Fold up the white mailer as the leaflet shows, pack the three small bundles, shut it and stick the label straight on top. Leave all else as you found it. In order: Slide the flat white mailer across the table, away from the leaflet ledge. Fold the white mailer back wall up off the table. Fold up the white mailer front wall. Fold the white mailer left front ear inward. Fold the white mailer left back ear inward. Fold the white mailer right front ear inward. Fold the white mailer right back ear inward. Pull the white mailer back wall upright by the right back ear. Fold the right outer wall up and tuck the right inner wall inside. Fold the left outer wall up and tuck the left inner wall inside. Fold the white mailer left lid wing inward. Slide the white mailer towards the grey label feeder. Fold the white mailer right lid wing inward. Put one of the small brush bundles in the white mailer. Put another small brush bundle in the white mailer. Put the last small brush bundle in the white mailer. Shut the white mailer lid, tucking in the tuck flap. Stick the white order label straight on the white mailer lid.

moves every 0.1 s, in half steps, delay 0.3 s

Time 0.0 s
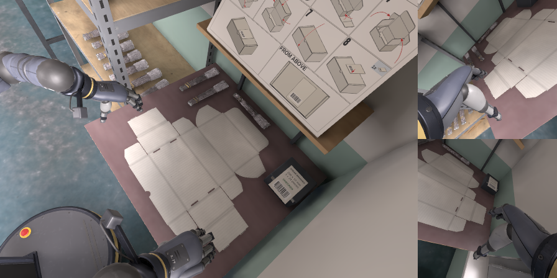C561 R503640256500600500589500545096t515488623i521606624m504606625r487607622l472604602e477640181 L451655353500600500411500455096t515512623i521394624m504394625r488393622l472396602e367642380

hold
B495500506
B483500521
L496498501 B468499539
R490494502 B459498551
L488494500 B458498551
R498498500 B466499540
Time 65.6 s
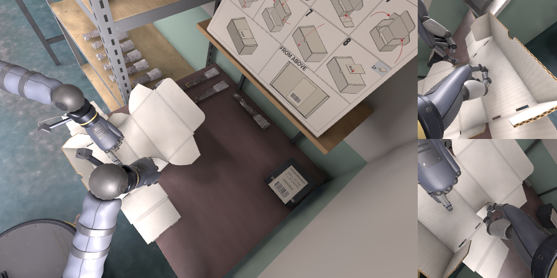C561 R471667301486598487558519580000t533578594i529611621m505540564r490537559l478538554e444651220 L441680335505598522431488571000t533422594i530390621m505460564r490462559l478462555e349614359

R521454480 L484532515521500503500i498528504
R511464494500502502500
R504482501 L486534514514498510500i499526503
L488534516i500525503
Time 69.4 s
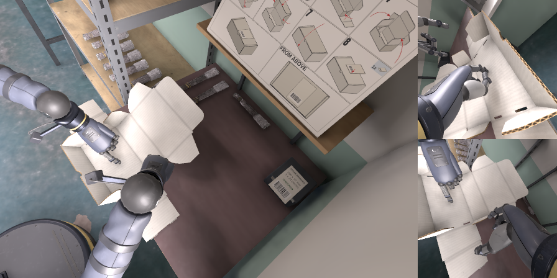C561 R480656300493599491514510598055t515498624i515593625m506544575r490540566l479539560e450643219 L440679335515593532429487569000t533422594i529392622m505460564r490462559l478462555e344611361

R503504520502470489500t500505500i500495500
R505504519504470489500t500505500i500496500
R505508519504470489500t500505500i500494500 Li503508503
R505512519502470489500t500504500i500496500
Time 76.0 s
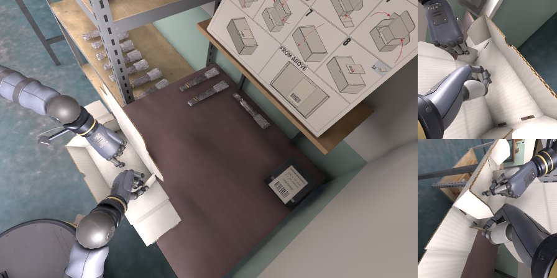C561 R473673300560575526456504590000t514540624i516553625m506546563r490543556l478542551e440661195 L446679331515593533433485573000t533422594i529404625m505460564r490462559l478462555e352612357

L502526502i502484495
L502506502i503483494
L500482500i504487494
R506510501t506522490i504480490 L498452500i503494496e503460504
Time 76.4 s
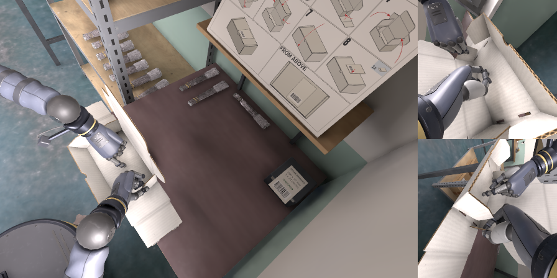C561 R473673299561575526457504590000t514540624i516553625m506546563r490543556l478542551e440661195 L446679331515593533433485573000t533422594i527394624m505460564r490462559l478462555e352612357

L491432506i500499499
R502508502 L476418514i499502500
L465414520i499503501
L470430517i499502500
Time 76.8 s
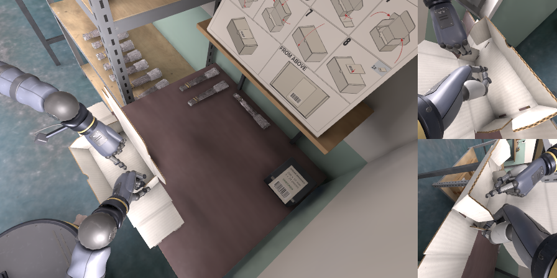C561 R474673299561575526457504590000t514540624i517553625m506546563r490543556l478542551e440661195 L446672331512593535433482572000t533422594i531385620m505460564r490462559l478462555e352608358

L483456509i500499499
R504508499 L495482505
L498496502
hold
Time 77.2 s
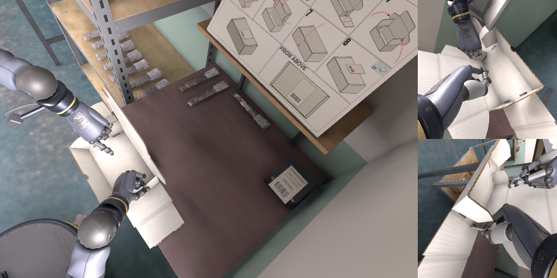C561 R474673299561575526457504590000t515540624i517552625m506546563r490543556l478542551e440661195 L439655335512593536433481572000t533422594i529393624m505460564r490462559l478462555e345599362

hold
L502502500
hold
L502502498
L501500496
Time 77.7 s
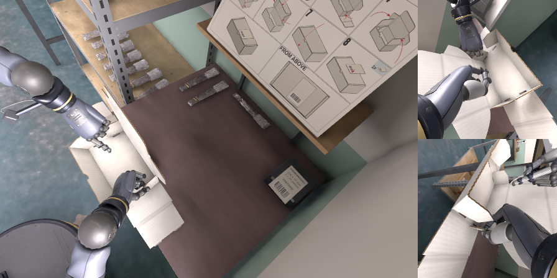C561 R474673299561575526457504590000t515540624i517552625m506546563r490543556l478542551e440661195 L439654335512593536433481572000t533422594i529393624m505460564r490462559l478462555e344599362

hold
hold
hold
hold
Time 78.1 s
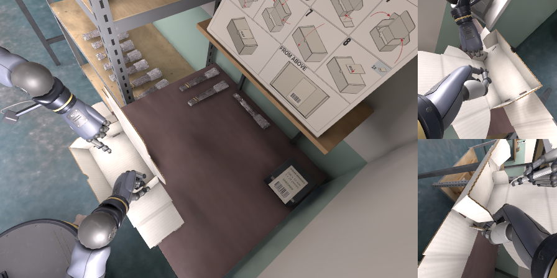C561 R474673299561575526457504590000t515540624i517552625m506546563r490543556l478542551e440661195 L439654334512593536433481572000t533422594i529393624m505460564r490462559l478462555e344599362

Re500500500 Le500534500
Le502564498
Le499568496
Le505566491
Le506568487
Le509566482
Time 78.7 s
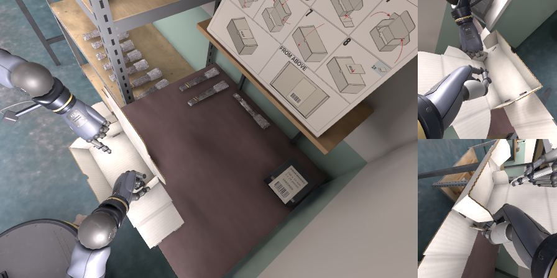C561 R474673299561575526457504590000t515540624i517553625m506546563r490543556l478542551e440661195 L439654334512593535433481572000t533422594i529393624m505460564r490462559l478462555e344609361

Le511566478
Le514566473
L502500500e515564469
Le519562465
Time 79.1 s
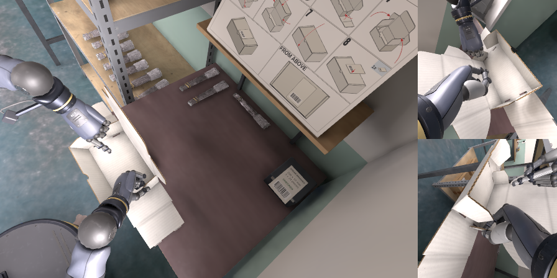C561 R474673299561575526457504590000t515540624i517552625m506546563r490543556l478542551e440661195 L439654334512593535433481572000t533422594i529393624m505460564r490462559l478462555e346624358

Le520560460
Le523556456
Le525554452
Le528550447
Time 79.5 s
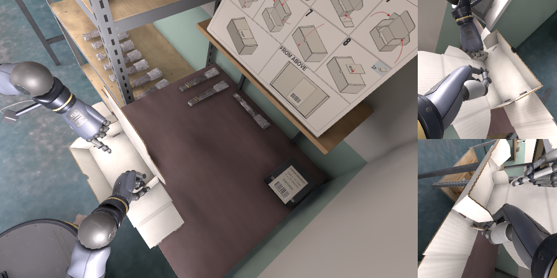C561 R474673299561575526457504590000t515540624i517552625m506546563r490543556l478542551e440661195 L439654334512593535433482572000t533422594i529393624m505460564r490462559l478462555e350638350

Le526540449
hold
hold
hold
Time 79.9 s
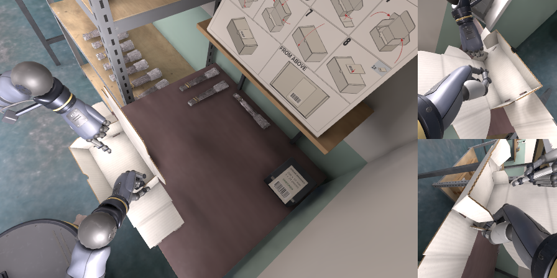C561 R474673299561575526457504590000t515540624i517552625m506546563r490543556l478542551e440661195 L439654334512593535433482572000t533422594i529393624m505460564r490462559l478462555e355648339

Lt500501502i500496498
Lt499514515i497498499m500500501
Lt494541529i492499499m500499504r500500501l500500501
Lt488567529i492500500m501498507r500498505l500500502
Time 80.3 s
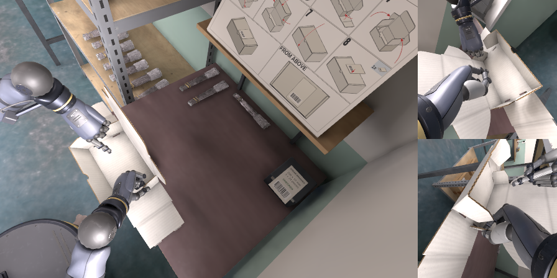C561 R474673299561575526457504590000t515540624i517552625m506546563r490543556l478542551e440661195 L439654334512593535433481572000t533422594i529393624m505460564r490462559l478462555e355649338

Lt487568515i493499499m501499506r500499505l501499503
Lt488551500i494499499m501498505l501500502
Lt493528495m500498504r500500502l501500502
Lt496513497r500499501
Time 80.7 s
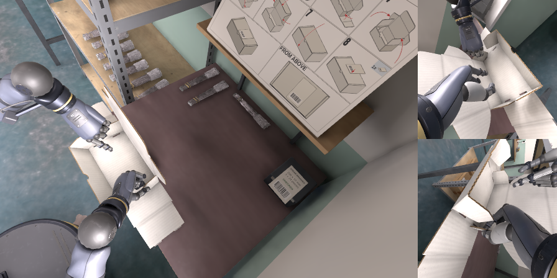C561 R474673299561575526457504590000t515540624i517552625m506546563r490543556l478542551e440661195 L439654334512593536433481572017t528459623i521396625m506459568r490462560l478462556e355649338

Lr500499501
Rt507522491i504481491 Lr500499501l500499501
Lr500499501
L498502502494496501500t500498501i500502501
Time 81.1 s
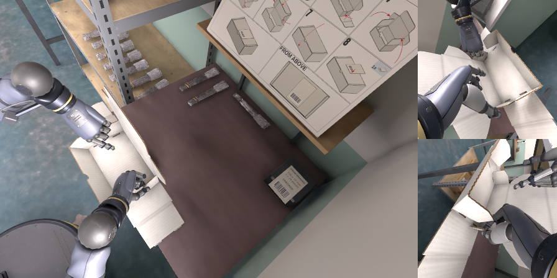C561 R474673299561575526457504590000t515540624i517552625m506546563r490543556l478542551e440661195 L439654334512593536433481572071t516512623i515395624m506456574r490461565l479462558e355649339

L494504503482486499500
L491504506473480498500t500497501i500503501
L491502506469478499500
L491502506469478499500t500495501i500503501
L493502505469478499500t500487503i500511503m500500498r500500499l500500499e490524485
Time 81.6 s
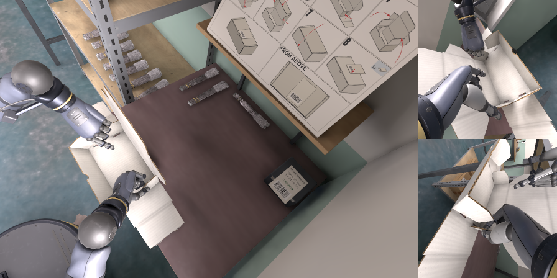C561 R474673299561575526457504590000t515540624i517552625m506546563r490543556l478542551e440661195 L438655334510596528428488568069t515510624i515396624m506456574r490460566l479461559e354651338

L493504505469476499500t500498501i500503501m500501500r500500501l500500501
L492504503469476499500t500490502i500512502m500500499r500500499l500500499
L491502506469478499500t499505499i499496499m500500501r500500501l500500501
L491502506469478499500t499502498i499498498
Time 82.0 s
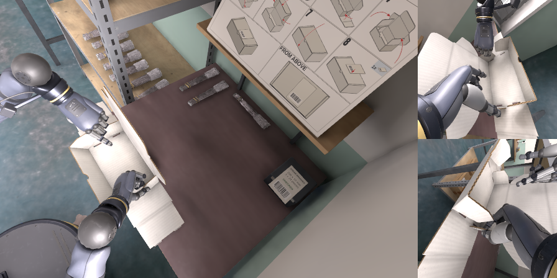C561 R474673299561575526457504590000t515540624i517552625m506546563r490543556l478542551e440661195 L435655335509599506417503556056t516502626i515404627m506456573r490460565l479461559e352655335

L493502505469478499500i500497498
L493504505469478499500
L493504505469478497500t500497500i500503500
L493504505469478499500t500491501i500508501m500500499r500500499l501500499e476518492
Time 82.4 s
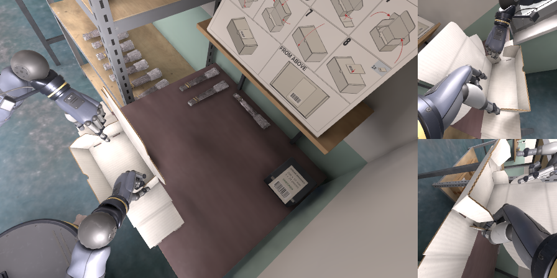C561 R474673299561575526457504590000t515540624i517552625m506546563r490543556l478542551e440661195 L434655335510599487410514541057t515503626i515404626m506457574r490460566l478461560e349659333

L493504505467478499500t500497500i500502500m499500500r499500500l501500500e471514498
L493504507467478499500t500493500i500506500m500500499l500500499e474518492
L493506505469478499500t501484500i501516500m500500497r500500497l500500498
L494506503469478499500t500499500i500501500m500500501r501500500l500499500
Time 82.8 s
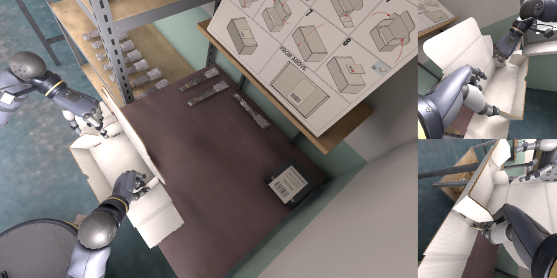C561 R474673299561575526457504590000t515540624i517552625m506546563r490543556l478542551e440661195 L432656335516592464405524518049t515498625i515410626m506456574r490460566l479461560e344664330

L495506505469478499500t501489499i501510499m500500499r500499499l500500499
L493508505467480499500t500505499i500494499m500500502r500500502l500500501e473518484
L492508503467480499500t500502499i500498499e464516489
L490510504469478499500t499505500e471520482
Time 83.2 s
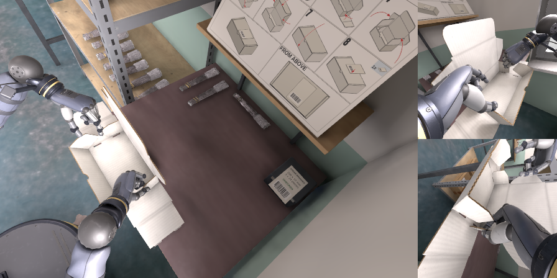C561 R474673299561575526457504590000t515540624i517552625m506546563r490543556l478542551e440661195 L430656335524582449404527498035t515488625i515419626m506457572r490460564l479461558e341668327

L492510503469478499500t500499500i500501500
L492510503467478499500t500498500e472518478
L492510503468478501500t500496500i500504500e463514486
L490512504470480501500t501485499i501514499m500500498r500499498l501500499
